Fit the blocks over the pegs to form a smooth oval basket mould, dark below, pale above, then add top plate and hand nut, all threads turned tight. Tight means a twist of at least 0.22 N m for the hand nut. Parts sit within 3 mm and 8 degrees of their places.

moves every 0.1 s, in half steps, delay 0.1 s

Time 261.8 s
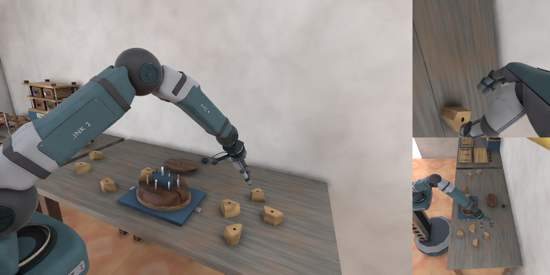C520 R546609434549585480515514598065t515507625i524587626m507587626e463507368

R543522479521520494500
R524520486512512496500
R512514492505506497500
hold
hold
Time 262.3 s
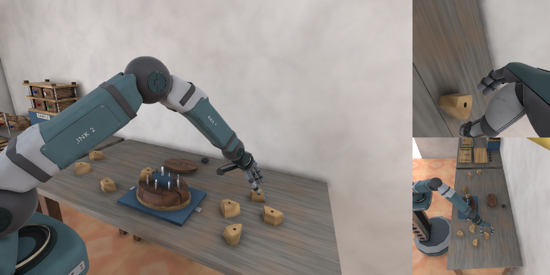C520 R554613430550585485529500596065t515507625i524587626m507587626e469511367

R500502500
hold
R500500500
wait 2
R498500501
hold
R498498501500500500500
hold
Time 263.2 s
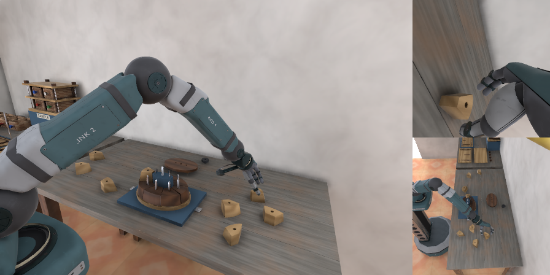C520 R554613430550585485529500596065t515507625i524587626m507587626e469511367

R500500500
R500504500t500504500i500496500m500495500
R500510500
R500518500t500504500i500496500m500495500
R500528500t500504500i500495500m500494500
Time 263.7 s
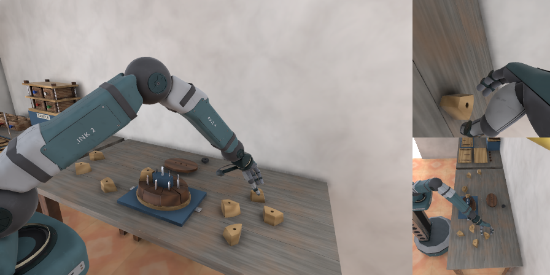C520 R554614430550585485529500596060t515509625i524584626m506584626e469511367

R500528500t500504500i500495500m500494500
R500522500t500504500i500495500m500494500
R499512498t500504500i500495500m500494500
R500504500t500504500i500495500m500494500
R500502500t500504500i500495500m500494500
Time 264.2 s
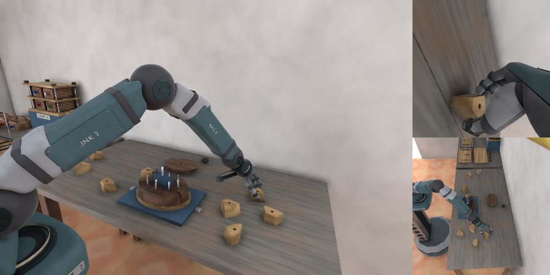C520 R554620430550585485529500596047t516514625i524577626m506575626e470515368

Rt500504500i500495500m500494500
Rt500505500i500495500m500494500
Rt499500500i500494500m500499499
Rt500502500i500499500m500498499
Rt500507499i500499499m500496498
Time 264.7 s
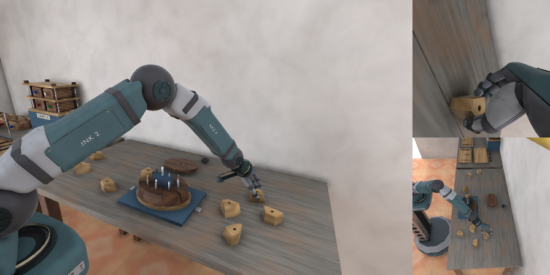C520 R554620430550585485529500596037t515517625i524570626m506569626e471515369

hold
Rt501508499i500498500m500495499
Ri500497500
Rt500507499
hold
Rt500508499
